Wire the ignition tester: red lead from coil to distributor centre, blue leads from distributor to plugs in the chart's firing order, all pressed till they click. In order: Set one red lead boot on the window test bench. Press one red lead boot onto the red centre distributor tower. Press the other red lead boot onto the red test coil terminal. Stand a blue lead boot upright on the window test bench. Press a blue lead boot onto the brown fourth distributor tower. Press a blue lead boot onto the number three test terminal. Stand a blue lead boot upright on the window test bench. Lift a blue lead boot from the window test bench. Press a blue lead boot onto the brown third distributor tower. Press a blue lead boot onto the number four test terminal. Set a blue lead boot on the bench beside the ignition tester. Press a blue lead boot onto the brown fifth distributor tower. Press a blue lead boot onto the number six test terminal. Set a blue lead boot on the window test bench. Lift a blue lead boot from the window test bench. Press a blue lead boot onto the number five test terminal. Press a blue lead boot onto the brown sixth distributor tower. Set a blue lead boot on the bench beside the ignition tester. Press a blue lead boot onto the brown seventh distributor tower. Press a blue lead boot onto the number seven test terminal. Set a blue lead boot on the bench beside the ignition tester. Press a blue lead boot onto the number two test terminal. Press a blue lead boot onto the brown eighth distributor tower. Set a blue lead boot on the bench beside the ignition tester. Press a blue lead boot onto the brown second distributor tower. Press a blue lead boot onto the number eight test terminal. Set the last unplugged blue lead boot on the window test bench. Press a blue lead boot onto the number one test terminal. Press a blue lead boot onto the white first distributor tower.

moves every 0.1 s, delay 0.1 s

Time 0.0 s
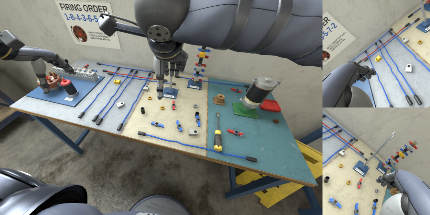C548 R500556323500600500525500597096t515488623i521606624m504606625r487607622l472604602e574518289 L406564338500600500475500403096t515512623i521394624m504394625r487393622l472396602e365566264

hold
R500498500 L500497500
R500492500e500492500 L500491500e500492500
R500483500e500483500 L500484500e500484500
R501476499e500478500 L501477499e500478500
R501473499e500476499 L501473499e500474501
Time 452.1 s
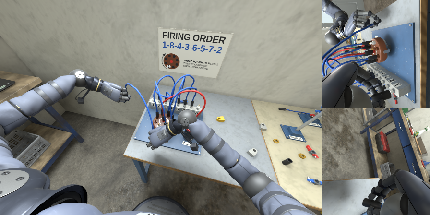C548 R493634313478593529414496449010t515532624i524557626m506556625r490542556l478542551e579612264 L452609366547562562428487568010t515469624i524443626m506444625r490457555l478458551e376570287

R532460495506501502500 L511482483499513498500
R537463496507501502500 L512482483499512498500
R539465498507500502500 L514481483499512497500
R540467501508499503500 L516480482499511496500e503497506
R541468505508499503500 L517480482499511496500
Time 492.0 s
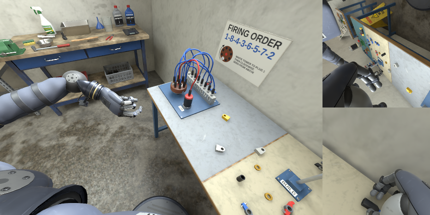C548 R689653291499600502591500542025t515527624i524566625m506567625r490540566l479539560e634563218 L472590332577540549458474587028t515475625i524431625m506431625r490460566l478461560e369562278

hold
hold
hold
Rt500504500i500496500m500496500
hold
Ri500495500m500496500
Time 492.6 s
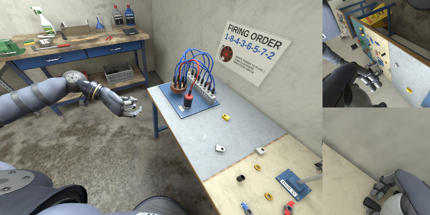C548 R689654290500600502591500542022t515528624i524565625m506565625r490540567l479539560e634564219 L472590332577540549458474587028t515475625i524431625m506431625r490460566l478461560e369562278

Rt500503500i500495500m500496500
Rt500503500i500495500m500496500
Rt500503500i500495500m500496500
Rt500498500i499500500m500495500
Rt500504499i499497499m500499499r500500499l500500499
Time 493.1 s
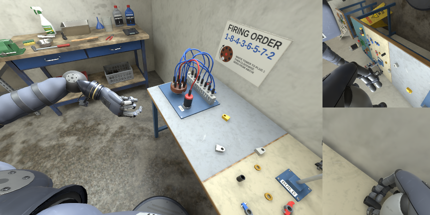C548 R689654290500600502591500542014t515531624i524559626m506560625r490540567l479539560e634564219 L472590332578540549458474587028t515475625i524431625m506431625r490460566l478461560e369562278

Rt501513496i499494498m500496498r500500497l500500498
Rt502522492i499490496m499493496l501500497
Rt502523492i498489496m499491496r500500497
Ri498488496m499490496r500500497l501501497
Rt502521493r500500497
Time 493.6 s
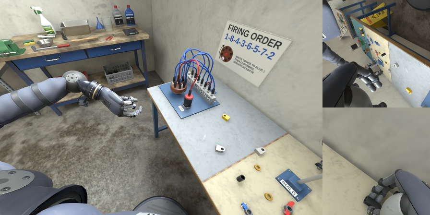C548 R689654290500600502591500542011t515533624i524559625m506559625r490540563l479539557e634564219 L472590332578540549458474587028t515475625i524431625m506431625r490460566l478461560e369562278

Rr500500497l500500498
Rr500500497l500500498
hold
Rr500501497l500501498
R500499500
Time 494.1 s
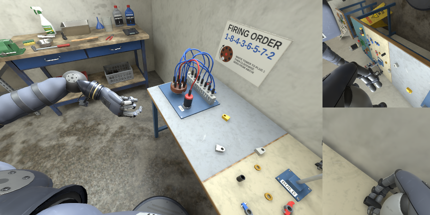C548 R689654290500600502591500542011t515533624i524558626m506559625r490540559l479540553e634564219 L472590332578540549458474587028t515475625i524431625m506431625r490460566l478461560e369562278

R500497500
R500493501t503521492r500501499l500501498
R499490502501500501500
R498486503502500501500
R498483505503500501500m500490495r499501499
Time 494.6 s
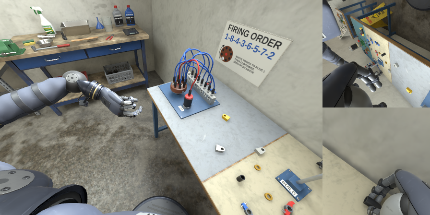C548 R688650291499600503591500542011t515533624i524558626m506559625r490542557l478541551e634562217 L472590332577540549458474587028t515475625i524431625m506431625r490460566l478461560e369562277

R497479506504500502500
R496476508505500503500
R495472510507500504500
R494468512508500504500
R494465514510500504500
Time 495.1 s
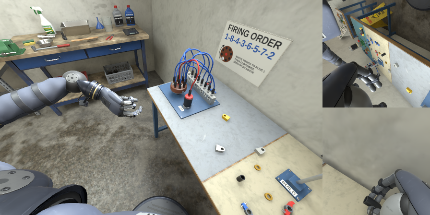C548 R686636296494599514591500542011t515533624i524558626m507559625r490542556l478542551e634558212 L472590332577540549458474587028t515475625i524431625m506431625r490460566l478461560e369562277

R493464515511499505500
R492463516511500506500
R492461517512500506500
R492461516512500506500
R493461515512500506500
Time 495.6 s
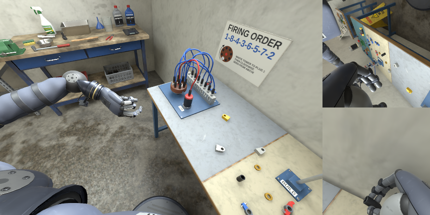C548 R681613307483592537591500542011t515533624i524558626m507559625r490542556l478542551e634554207 L472590332578540549458474587028t515475625i524431625m506431625r490460566l478461560e369562278

R492460515512500506500
R493460515511500505500
R493460514511500505500
R493460514511500505500
R493460513510499505500
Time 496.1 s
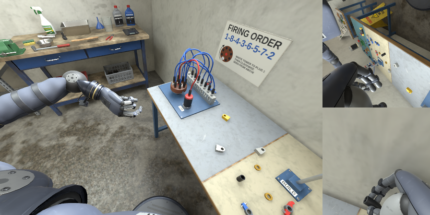C548 R678593314476581553591500542011t515533624i524558626m507559625r490542556l478542551e634552205 L472590332578540549458474587028t515475625i524431625m506431625r490460566l478461560e369562278

R493460513509499504500
R494461513508500504500
R493461513508500504500
R493461512508500504500
R493462512507500504500t504521493i497488495r500501499
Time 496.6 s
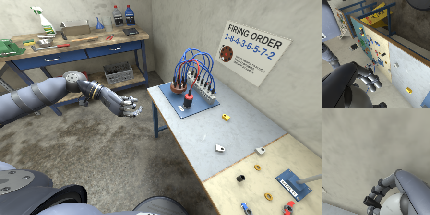C548 R674572322469570565590500543011t516533624i524558626m507559625r490542556l478542551e634551207 L472590332577540549458474587028t515475625i524431625m506431625r490460566l478461560e369562277

R493463512507500503500e501494509 Le500500501
R493464513506500502500 L500499500
R493464512505500502500 L501499500499500501500
R493468511504500502500 L501498500
R494469510504500502500 L502498501499500501500
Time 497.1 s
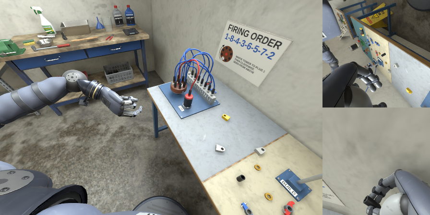C548 R670552329466561571590500543011t517532624i523558625m507558625r490543556l478542551e635549212 L472589332577541549459474587028t515475625i524431625m506431625r490460566l478461560e369563278

R494470509503500502500 L502498500499500501500
R494473508503500501500 L503497500498501501500
R494474507t501522492 L503497500498501501500
R495477506502500501500 L503497501499500502500
R495478505 L503496500499500502500
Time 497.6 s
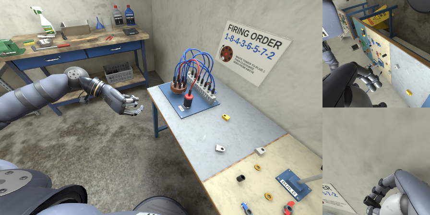C548 R667538333465557574590500543011t516532624i523558625m507558625r490543556l478542551e635546219 L474588332576544547460475588028t515475625i524431625m506431625r490460566l478461560e371564281

R494478504501500501500 L504495500498501502500
R492476503502500501500 L504495501497501502500
R489476503502499501500 L505495501497501502500
R485476502502497502500 L505494501497501503500
R480477500502495503500 L506493501497501503500
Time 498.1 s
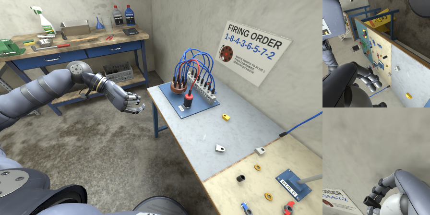C548 R662525335462554575589501545011t516532624i523558625m507558625r490543556l478542551e634544223 L476585332575550543463478590028t515475625i524431625m506431625r490460566l478461560e374567285

R476479498502494504500 L506493500497501503500
R471480497501492505500i499489496e499493500 L506494500497501503500
R466481496501490505500 L506493501497501504500
R461483495501489505500 L507493501496501504500
R457487494500488506500 L507492501496501503500
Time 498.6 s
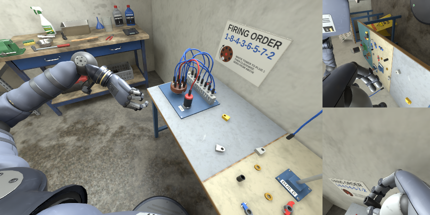C548 R644514333447548570581507558011t516532624i524558625m507558625r490543556l478542551e634541224 L479582333572557539466481592028t515475625i524431625m506431625r490460566l478461560e379569293

R453491493499486507500 L507493501497501503500
R450494492499484508500 L506493501497501503500
R448498491499483508500 L506494501497501503500
R448500491498483507500 L506494501497501503500
R448502492498483507500e500500501 L506494501497501503500
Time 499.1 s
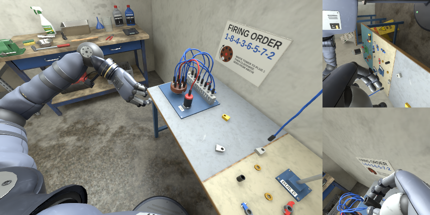C548 R617512328424540550560518578011t516532624i524558625m507559625r490543556l478542551e634542224 L483579333570563534468485594028t515475625i524431625m506431625r490460566l478461560e385569299

R448502492497483507500 L505494501497501503500
R448502491497483507500 L505494501497501503500
R447503491497483507500 L506494500497501502500
R447503492496483507500 L505495500497501502500
R447503492496483506500 L505494501497501503500
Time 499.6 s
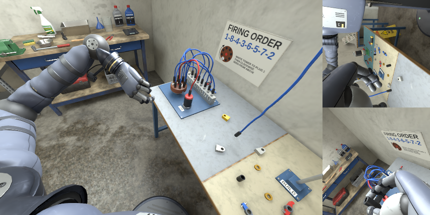C548 R588513323408531522531529591011t516532624i524558625m507559625r490543556l478542551e634543228 L486576333567569529471489595028t515475625i524431625m506431625r490460566l478461560e390569304

R446502492496483506500e497499516 L505494501497501503500
R446502492496483506500 L506494501497501503500
R446502492495483506500 L505495501497501503500
R446502492495484506500 L506494501498501502500
R446502493495484506500 L506494501498501502500
